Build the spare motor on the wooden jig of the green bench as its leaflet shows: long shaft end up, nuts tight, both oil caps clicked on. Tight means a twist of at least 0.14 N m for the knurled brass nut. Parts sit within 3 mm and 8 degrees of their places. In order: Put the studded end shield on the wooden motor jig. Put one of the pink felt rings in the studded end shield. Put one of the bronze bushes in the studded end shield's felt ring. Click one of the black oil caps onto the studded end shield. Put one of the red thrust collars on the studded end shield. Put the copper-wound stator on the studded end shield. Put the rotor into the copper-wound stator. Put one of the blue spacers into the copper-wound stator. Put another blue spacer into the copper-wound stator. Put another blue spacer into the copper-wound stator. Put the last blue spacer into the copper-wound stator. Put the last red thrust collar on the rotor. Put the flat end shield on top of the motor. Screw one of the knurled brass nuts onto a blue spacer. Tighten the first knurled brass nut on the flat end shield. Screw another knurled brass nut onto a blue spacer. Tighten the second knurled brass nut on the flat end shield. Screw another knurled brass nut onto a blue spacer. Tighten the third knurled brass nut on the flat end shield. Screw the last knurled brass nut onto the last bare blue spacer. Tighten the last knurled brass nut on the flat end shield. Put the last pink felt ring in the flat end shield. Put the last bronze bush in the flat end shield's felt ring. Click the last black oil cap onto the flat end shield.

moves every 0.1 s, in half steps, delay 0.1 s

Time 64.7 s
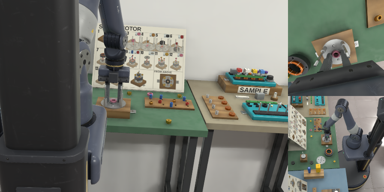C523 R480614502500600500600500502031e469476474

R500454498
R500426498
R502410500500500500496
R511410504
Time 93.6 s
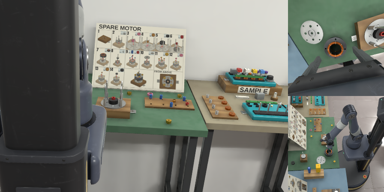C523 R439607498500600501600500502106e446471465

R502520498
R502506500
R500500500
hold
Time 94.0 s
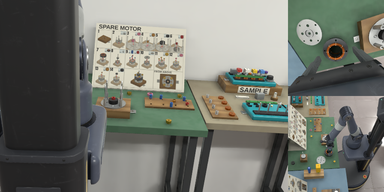C523 R439610498500600501600500502106e445472468

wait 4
R500512498
R498526498
R498538500
R500542500
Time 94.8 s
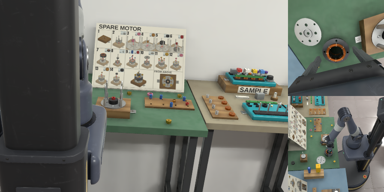C523 R438615497500600501600500502106e443475474

R502534500
R502522500
R502510498
hold
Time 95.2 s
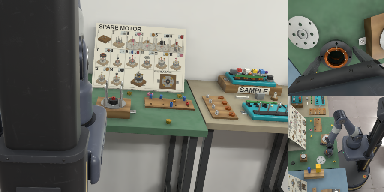C523 R438621498500600501600500502106e442479480

hold
R500500500500500500460
R500500500500500500460
R500498498500500500460
R500498498500500500460
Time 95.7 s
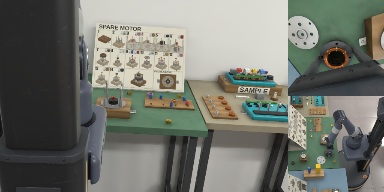C523 R438621498500600501600500502094e442479480

R500498498500500500490
R502498498500500500490
R502498498500500500490
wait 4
R502478500500504500500
R504456501500508500500
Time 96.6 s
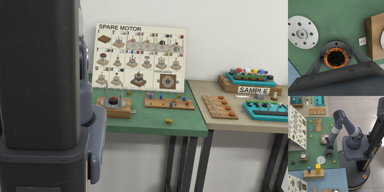C523 R438621497500600501600500501094e442478479

R520428502500514500500
R538404503500518500500
R558402505500522500500
R574416508500524500500
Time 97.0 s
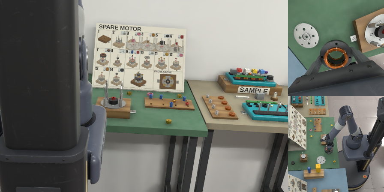C523 R444604498500600500599500490094e450468459

R586428510500524500500
R592436511500522498500
R597444512500522498500
R597456512500522500500
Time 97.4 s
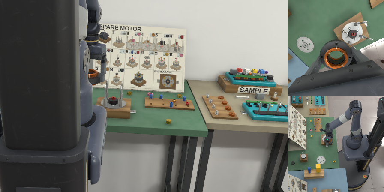C523 R463590500500600500596500473094e456465446

R584484510500520500500
R568510509500516498500
R540528505500512498500
R516532503500508498500
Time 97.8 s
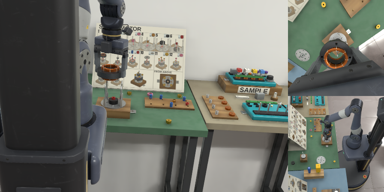C523 R479589501500600500591500460094e461466451

R504522501
hold
hold
hold
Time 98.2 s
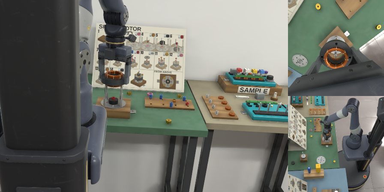C523 R480594501501600500590500457094e462467454

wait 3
R500502500502502500500
R500510500
R500522498
R500532500
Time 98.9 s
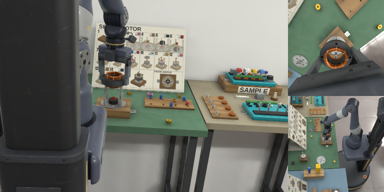C523 R480596502501600501590500457094e463468457

R500542500
R500546498
R500534498
R500520498
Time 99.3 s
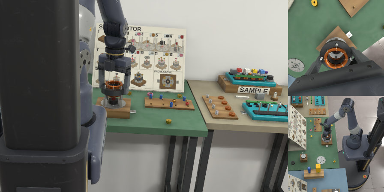C523 R480606502500600501590500457094e467472467

hold
hold
R500496500
hold
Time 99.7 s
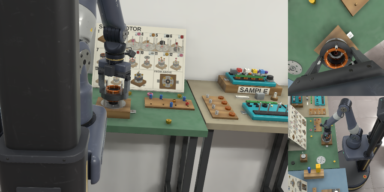C523 R480608502500600501590500457094e467473468

hold
R500500498500500500510
R500500498500500500508
hold
hold
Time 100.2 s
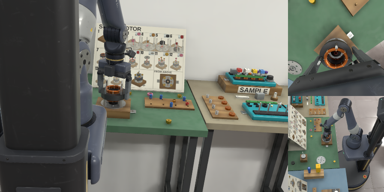C523 R480608502500600501590500457101e467473468

hold
hold
R500480500
R500458500
R495432505500496500500
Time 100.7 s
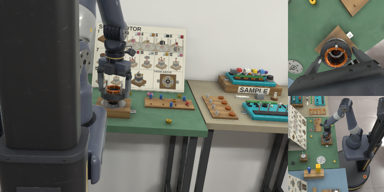C523 R480604502500600501590500457102e466471464

R485416514500492500500
R467424533500488500500
R450440552500486500460
R436460567498484502460
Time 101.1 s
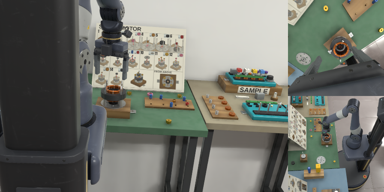C523 R474588509501600501593500464096e459466453

R429474574498484502460
R427484576500484500460
R424486577502484500460
R424486577500484502460
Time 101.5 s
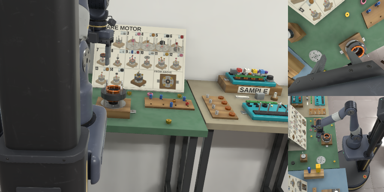C523 R458584525501600501597499476060e454469461

R424488577500484502462
R427488576502484502500
R426486578502484502500
R426486578500486500500
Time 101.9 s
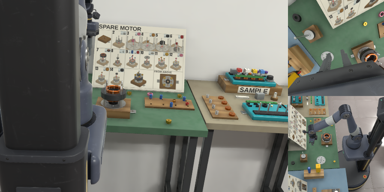C523 R442581543500600501599500487024e449474473

R426486578500486500500
R427488574502484500500
R435492567502486502500
R455504546500490502500
